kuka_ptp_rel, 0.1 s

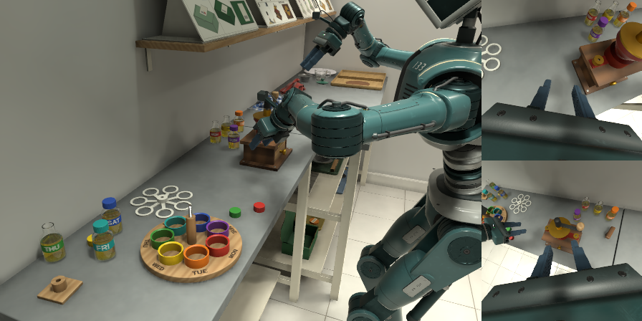R joints 86 49 -53 124 -101 90 41, 452 -134 323, 57 33 -76, 50 -87 0, 37. L joints 88 53 -95 119 -124 53 47, 512 135 133, 58 -32 -75, -50 -87 -1, 41. Torso joints 416. Base. Camera 167 1106 547, 35 -84 -42, -92 -39 1

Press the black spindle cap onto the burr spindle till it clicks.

R: PTP_REL {A1 -0.97, A2 -1.33, A3 -1.35, A4 -1.14, A5 -2.41, A6 -1.22, A7 -0.24}
L: PTP_REL {A1 0.02, A2 0.01, A3 0.01, A4 0.10, A5 -0.05, A6 0.07, A7 0.07}
